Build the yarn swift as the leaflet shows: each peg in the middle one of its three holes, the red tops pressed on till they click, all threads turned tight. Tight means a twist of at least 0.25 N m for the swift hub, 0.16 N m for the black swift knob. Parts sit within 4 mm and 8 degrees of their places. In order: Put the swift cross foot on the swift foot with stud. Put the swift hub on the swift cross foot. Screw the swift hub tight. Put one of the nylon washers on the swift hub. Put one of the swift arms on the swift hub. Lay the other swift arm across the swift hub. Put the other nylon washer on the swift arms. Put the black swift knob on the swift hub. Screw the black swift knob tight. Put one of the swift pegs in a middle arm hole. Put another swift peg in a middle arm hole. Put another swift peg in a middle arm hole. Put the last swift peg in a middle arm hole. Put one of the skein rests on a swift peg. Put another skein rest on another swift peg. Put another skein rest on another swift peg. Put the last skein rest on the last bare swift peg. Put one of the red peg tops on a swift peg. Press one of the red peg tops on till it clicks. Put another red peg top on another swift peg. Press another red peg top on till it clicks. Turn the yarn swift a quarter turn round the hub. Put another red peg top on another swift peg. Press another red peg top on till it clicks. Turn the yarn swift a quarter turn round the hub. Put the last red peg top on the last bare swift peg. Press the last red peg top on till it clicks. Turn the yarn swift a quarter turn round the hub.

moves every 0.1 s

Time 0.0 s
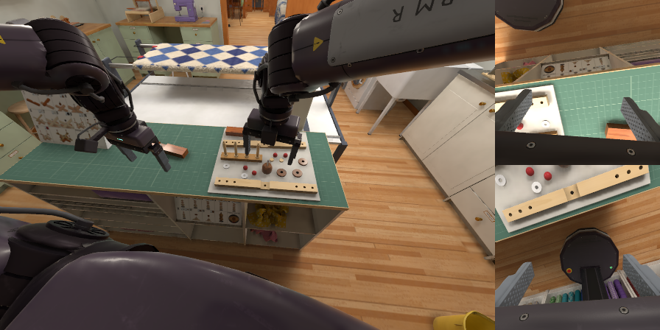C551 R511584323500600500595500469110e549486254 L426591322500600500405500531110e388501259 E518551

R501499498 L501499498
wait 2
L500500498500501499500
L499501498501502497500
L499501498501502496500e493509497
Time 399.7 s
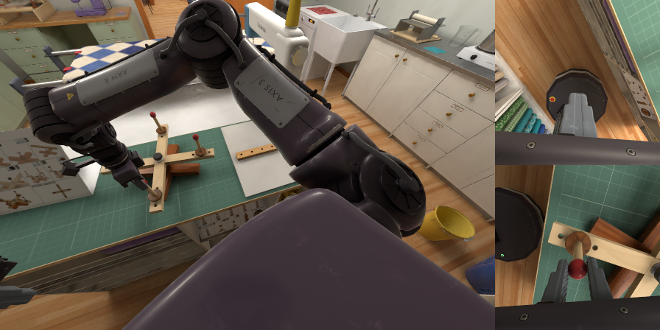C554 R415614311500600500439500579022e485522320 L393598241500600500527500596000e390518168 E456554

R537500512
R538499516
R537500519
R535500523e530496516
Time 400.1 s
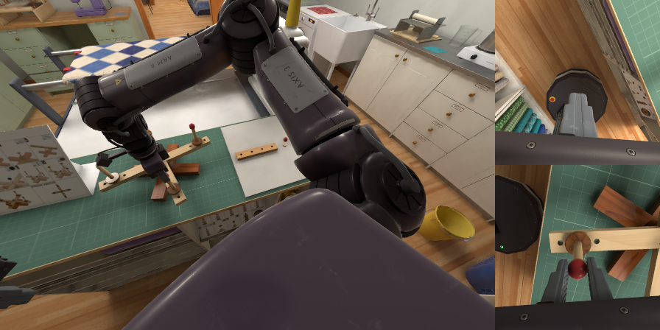C554 R431614319500600500439500579022e499521330 L392598241500600500527500596000e389518168 E456554

R533499527e529496513
R530499530e527497511
R527500533
R523500535
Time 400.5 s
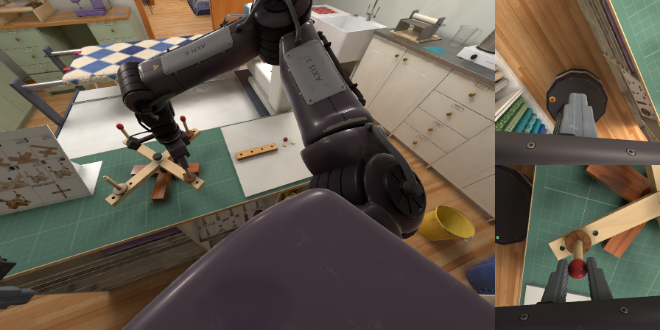C554 R442614333500600500439500579022e512519335 L392598241500600500527500596000e389518168 E456554

R519500535
R514499533
R510499531
R506499526
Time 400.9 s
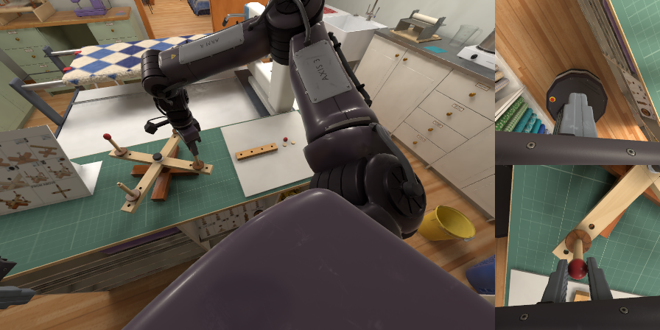C554 R447614347500600500439500579022e518520337 L392598241500600500527500596000e389518168 E456554

R504500521
R503500515
R502499509
hold
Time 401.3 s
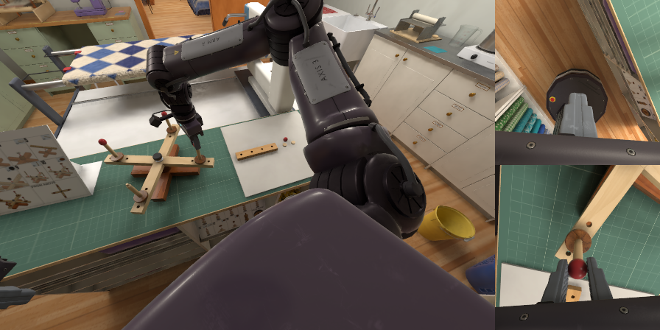C554 R448614353500600500439500579022e518521338 L392598241500600500527500596000e389518168 E456554

R501500500
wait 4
R501499499
R500499499
hold
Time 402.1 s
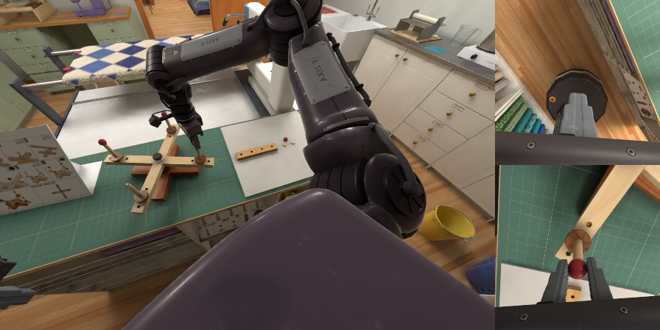C554 R448614353500600500439500579022e517521338 L392598241500600500527500596000e389518168 E456554

hold
hold
R501500499500500501524
hold
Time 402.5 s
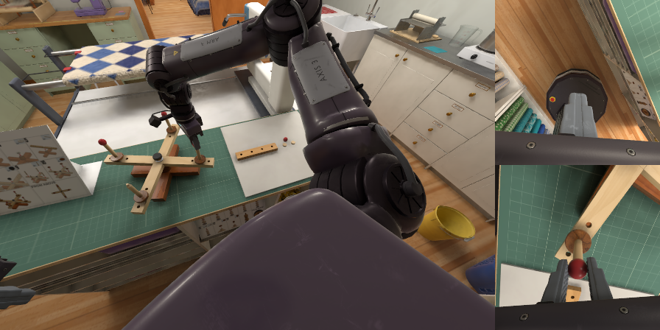C554 R448614353500600500439500579022e517521338 L392598241500600500527500596000e389518168 E456554

hold
hold
hold
hold
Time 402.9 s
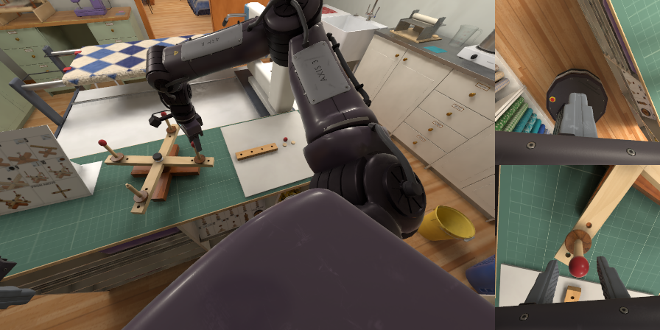C554 R447614353500600500439500579046e518521338 L392598241500600500527500596000e389518168 E456554

hold
hold
hold
hold
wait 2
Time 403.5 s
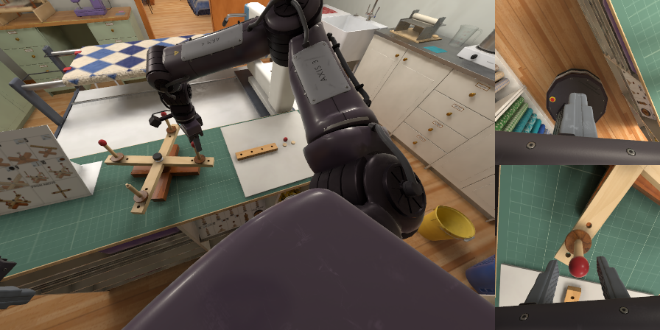C554 R447614353500600500439500579046e518521338 L392598241500600500527500596000e389518168 E456554

R501494500
R502488500500499500500
R507482502500498500500e502489496
R513480505500496500500
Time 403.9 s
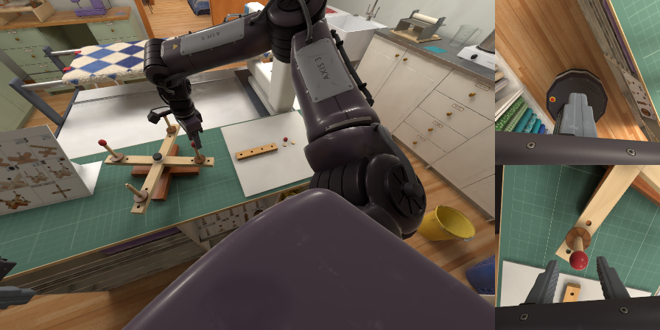C554 R449610353500600500438500578046e519518337 L392598241500600500527500596000e389518167 E456554

R524484510500492500500
R534491516500488500500
R543502520500485500500
R548512523500483500500
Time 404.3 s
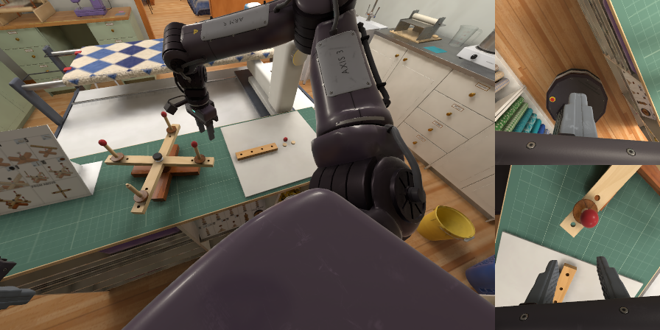C554 R462606360500600500425500566046e531516338 L392598241500600500527500596000e389518168 E456554

R549518524500482500500
R548521523500482500500e532515504
R548521522500482500500e533521504
R548521522501482500500e531524503
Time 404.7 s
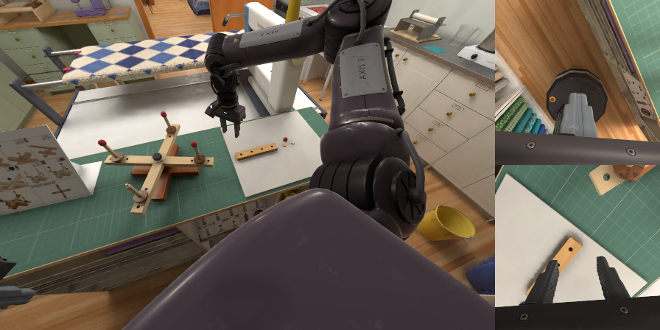C554 R483615370499600499410500543046e547523339 L392598241500600500527500596000e389518167 E456554

R548521523501483500500e528524501
R548521523500483500500e526523499
R548521522500482500500e524521497
R548520522501482500500e522522496
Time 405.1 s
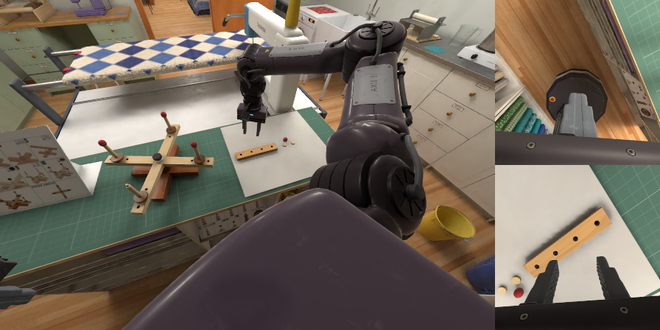C554 R503625381499600499402499518046e560533338 L392598241500600500527500596000e389518167 E456554

R548520522501482499500
R547520522501482500500
R547521522501482500500e510514497
R547521522501482500500e505515499
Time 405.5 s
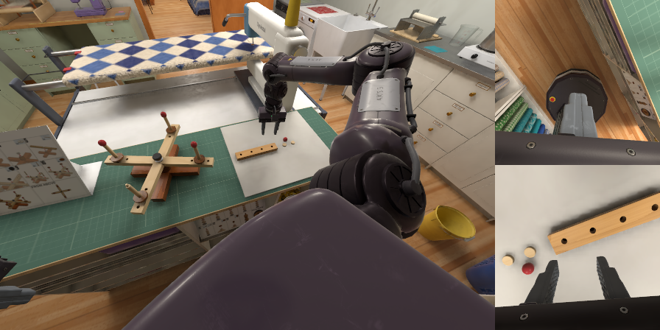C554 R524634391499600500400499491046e568540336 L392598241500600500527500596000e389518168 E456554

R545519522500483500500e502514501
R543518520500483500500e499512503
R536516516501485500500e497510503
R528511513501489500500e494508504
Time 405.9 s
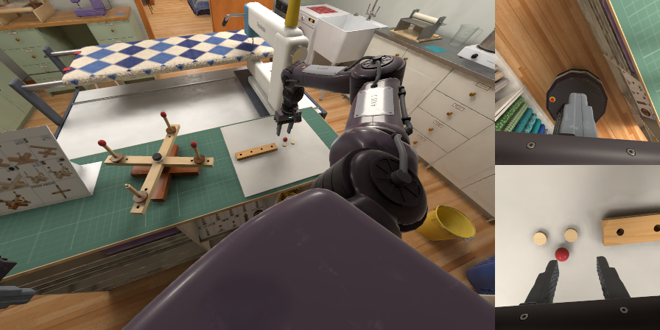C554 R543643401499600499406499467046e568545336 L392598241500600500527500596000e388518167 E456554

R517506508501494500500
R509503503501497500500
R504500500
hold
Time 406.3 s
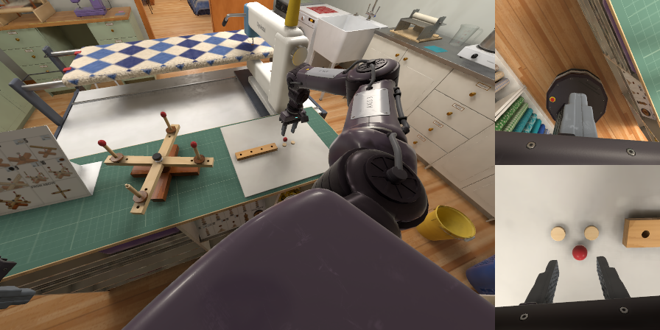C554 R548645403499600500408499461046e567547337 L392598241500600500527500596000e389518167 E456554

hold
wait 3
R499498498
hold
R499498498
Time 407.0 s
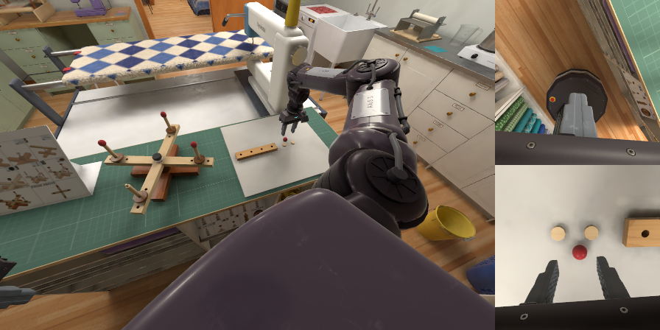C554 R548645403499600500408499461046e567547337 L392598241500600500527500596000e389518167 E456554

hold
R500499498
R500500498
R499504498
R499509498
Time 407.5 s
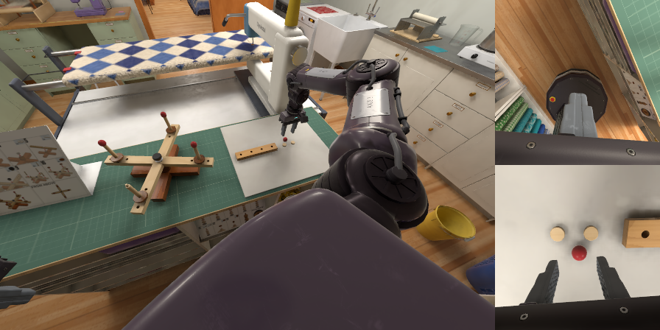C554 R548646403499600500408499461046e567547337 L392598241500600500527500596000e388518168 E456554

R498515498500500499500
R498520498
R498520498
R499516498
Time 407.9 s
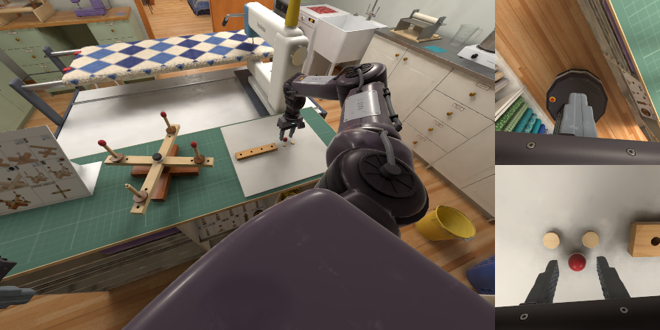C554 R547655403500600500408500461046e564550338 L392598241500600500527500596000e389518167 E456554

R500509499500500500500
R500504499
hold
hold
